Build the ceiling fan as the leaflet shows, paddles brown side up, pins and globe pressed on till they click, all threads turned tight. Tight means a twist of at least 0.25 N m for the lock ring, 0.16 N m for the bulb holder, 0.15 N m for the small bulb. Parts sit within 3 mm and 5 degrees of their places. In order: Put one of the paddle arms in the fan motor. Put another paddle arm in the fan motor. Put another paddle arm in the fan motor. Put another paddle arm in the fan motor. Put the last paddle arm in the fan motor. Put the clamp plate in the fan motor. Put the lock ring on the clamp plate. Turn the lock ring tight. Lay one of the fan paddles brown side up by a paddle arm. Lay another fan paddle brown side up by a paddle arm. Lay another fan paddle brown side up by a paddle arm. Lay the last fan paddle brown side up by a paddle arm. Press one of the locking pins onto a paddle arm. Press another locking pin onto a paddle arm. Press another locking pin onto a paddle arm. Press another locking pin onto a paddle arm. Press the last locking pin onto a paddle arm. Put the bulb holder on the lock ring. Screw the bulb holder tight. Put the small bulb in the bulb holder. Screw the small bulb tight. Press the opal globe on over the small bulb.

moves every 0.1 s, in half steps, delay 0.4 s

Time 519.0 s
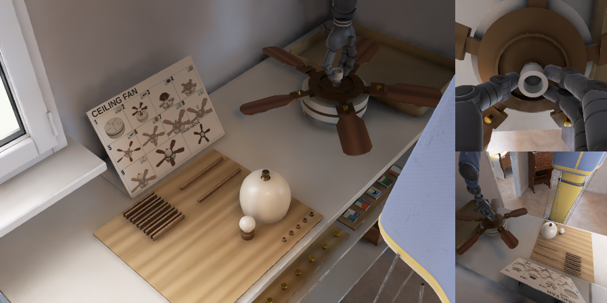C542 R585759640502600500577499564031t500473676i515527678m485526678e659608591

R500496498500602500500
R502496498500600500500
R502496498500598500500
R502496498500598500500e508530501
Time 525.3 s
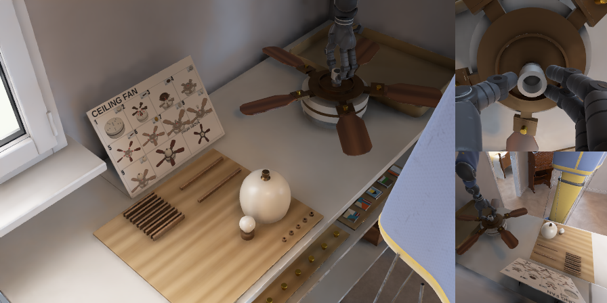C542 R585759641500600498547499412036t500471676i515529678m485528678e666617591

Rt500514496i500492498m500491498
R500496496i500492498
R500496496500508500500m500492498
R500496496500534500500
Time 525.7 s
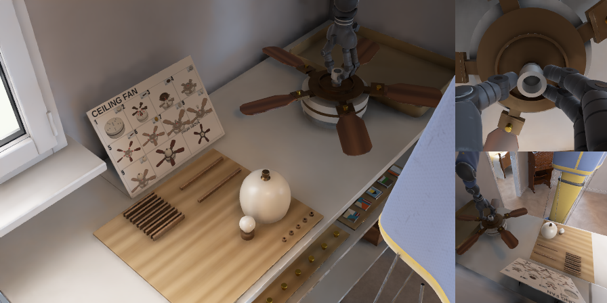C542 R585759641500600498562499421032t500472676i515526678m485526678e666618591

R502496496500564500500
R502496496500584500500
R502496496500596500500
R502496496500602500500e512532499
R502496496500602498500
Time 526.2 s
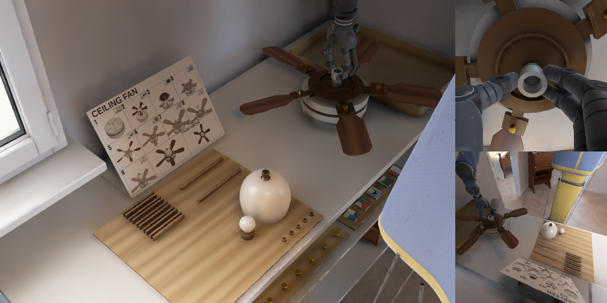C542 R585759641500600498552498415030t500473676i515525678m485525678e667619591

R502496496500600498500
R502496496500598500500
R502496496500598500500
R499496494500598500500e502524498
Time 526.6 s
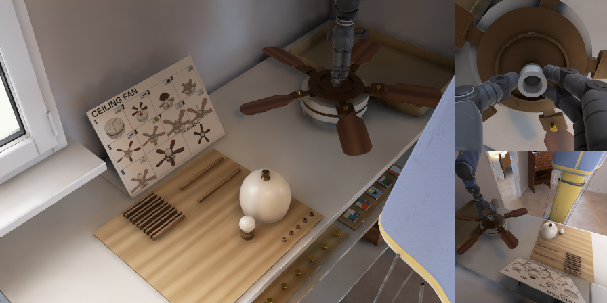C542 R585759641498600499486498401030t500473676i515525678m485525678e671625591

R499496494500596500500
R499496494500596500500
R499496494500588500500
R500496496500572500500
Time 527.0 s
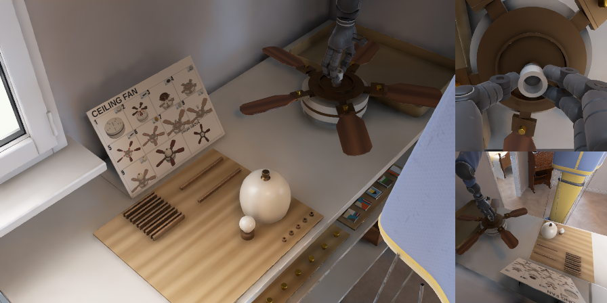C542 R586759640498600500422498438030t500473676i515525678m485525678e675632590

R500496496500560500500
R500496498500556500500i500494498m500490497e492512501
R500496498500554500500
R500496500500554500500
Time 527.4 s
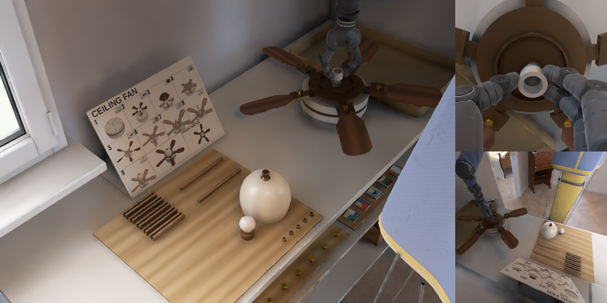C542 R586759640498600501400498496029t500474676i515525678m485526678e677637589

R500496500500554498500
R502496502500556498500i500498499m500487496
R502496502500546500500
Ri500494499m500489497
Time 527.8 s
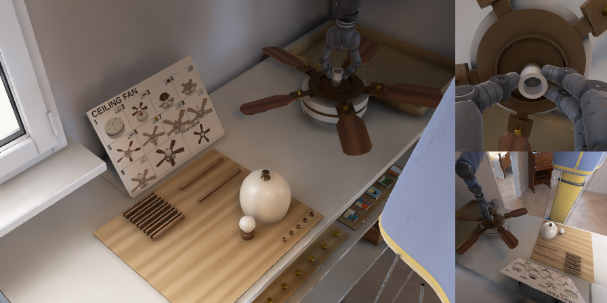C542 R586759639499600502410498544029t500474676i515523677m485528678e677640589

R500496498502508500500
hold
R500496498500502500500
Rt500506498i500497499m500494498
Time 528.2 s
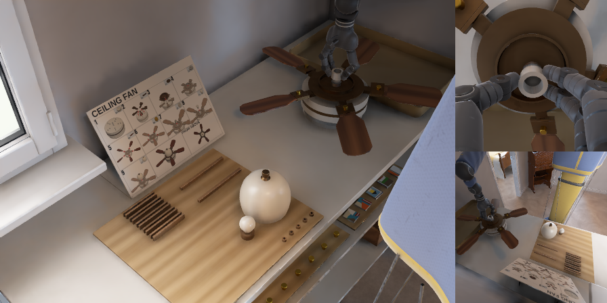C542 R586759640500600501433499574030t500474676i515525677m485527678e677642589

Rt500501500i500499500m500499500
Rt500499500i500501500m500501500
Rt500498500i500503500m500503500
Rt500497500i500504500m500503500
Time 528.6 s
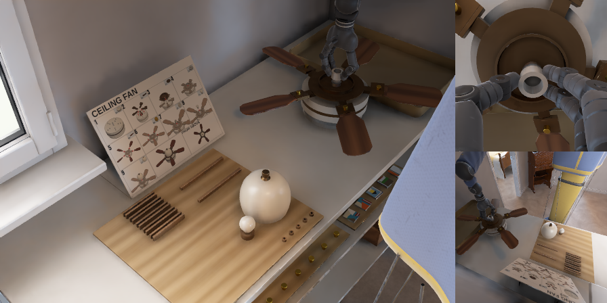C542 R586759639500600502435499576030t500473676i515525678m485527678e677643589

hold
Rm500501500
hold
Rt500499500i500501500
hold
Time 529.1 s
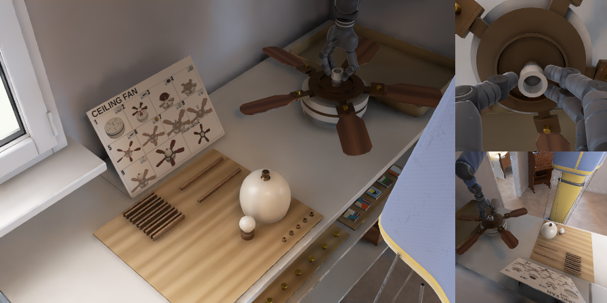C542 R586759640500600502435499576037t500470677i515528678m485530678e677643589

Ri500501500
Ri500501500
hold
R500496498500488500500
R500496498500462500500e490492503
R500496498500436500500
R500494498502416500500
R502494498502406500500e492478505
R502494498500404500500
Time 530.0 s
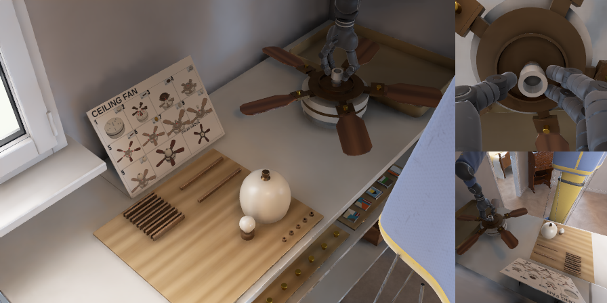C542 R586759640500600502434499575040t500468677i515530678m485530678e677643589

R500496498500404500500
R498498498500402500500
R498498500500402500500e486478501
R500496500500404500500
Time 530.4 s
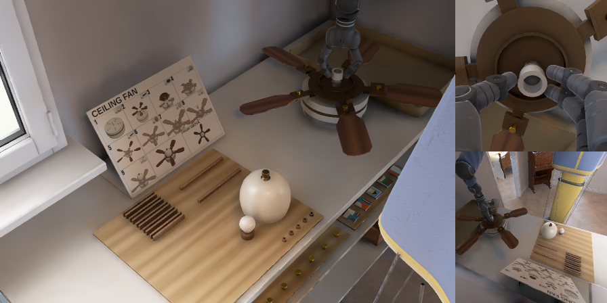C542 R586759640499600502403499523040t500468677i515530678m485530678e677638589

R500496498500412500500t500505500i500495500m500495500
R498498496500434500500
R498498496502460500500t500505500i500495500m500495500
R500496496500482500500t500501500i500495500m500495500
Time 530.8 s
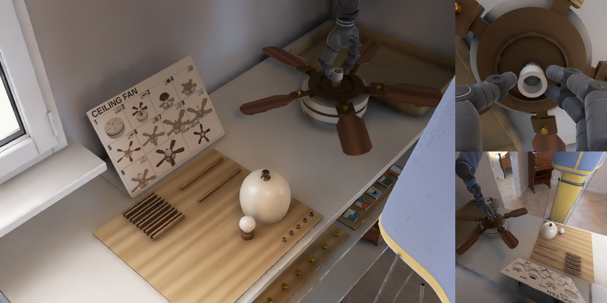C542 R586759640498600500413499451040t500468677i515530678m485530678e675633590

Rt500503499i500499500m500499500
Rt500509497i500495498m500495498
Rt500515495i500491497m500491497
R500496498502510500500t500516494i500489496m500489496e494502501
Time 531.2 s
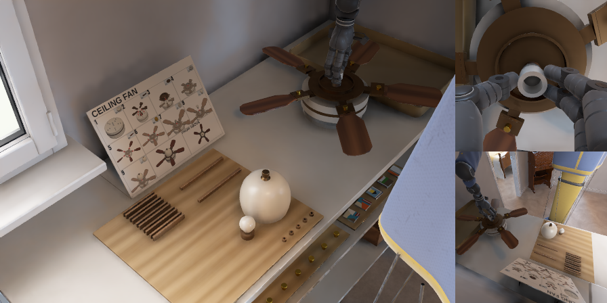C542 R586759640499600499448499415032t500472677i515526678m485526678e673630590

R500496496502530500500
R500496496500552500500t500515495
R500496496500570500500
R498496496500572500500m500487496e500520498
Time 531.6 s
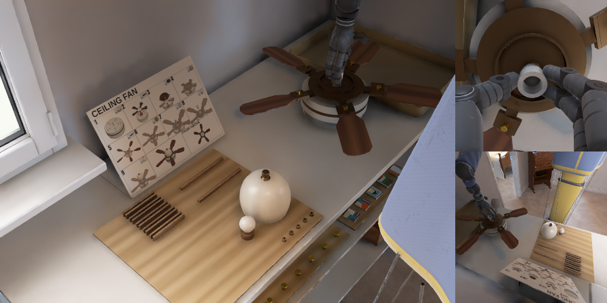C542 R586759640499600499450498414030t500473677i515525678m485525678e673630590

R496494498500558500500i500493498m500485496
R494494503500546500500
R494494505502544500500
R494494505502544502500i500495498m500485496
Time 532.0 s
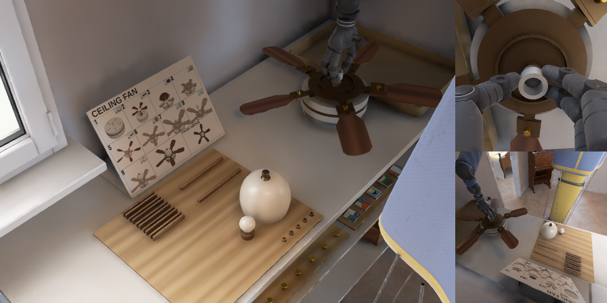C542 R586759640499600500419499442028t500474676i515522677m485528678e675632590

R495494507502544502500
R495494510502544500500
R495494510500544500500
R497492512500536500500
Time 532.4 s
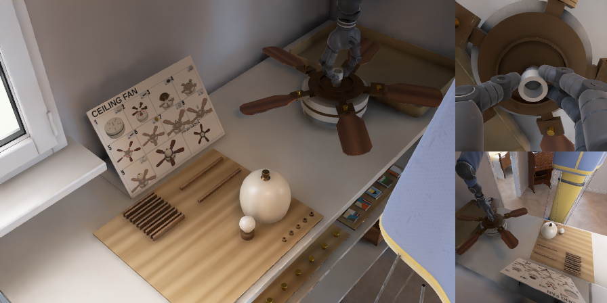C542 R587759639499600500404499472026t500475676i515518676m485529678e676635590

R499494510502520500500
R499494510
hold
hold
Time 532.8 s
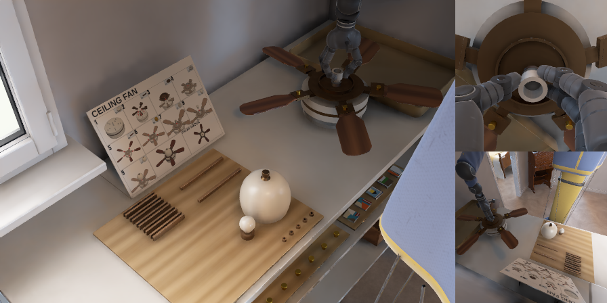C542 R586759638499600500400499502026t500475676i515517675m485529678e676638589

Rt500508498i500498500m500491498
Rt500501500i500499500m500499500
Rt500499500i500502500m500501500
Rt500498500i500503500m500503500
Rt500497500i500505500m500504500
Rt500497500
Rt500498499i500503500m500501500
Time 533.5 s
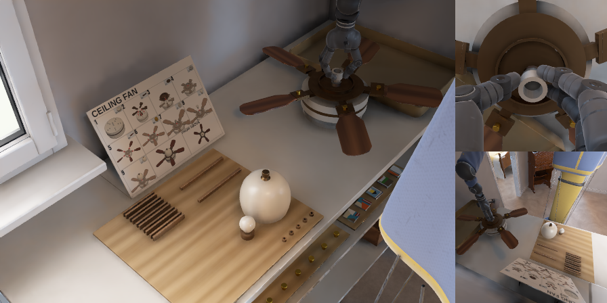C542 R586759638499600500400499506027t500474677i515517676m485531679e676638589

Rm500498500
R501484506i500502500e498492500
R500464504i500501500e498482502
R495446486500494500500t500494500i500509500m500504499e504474502
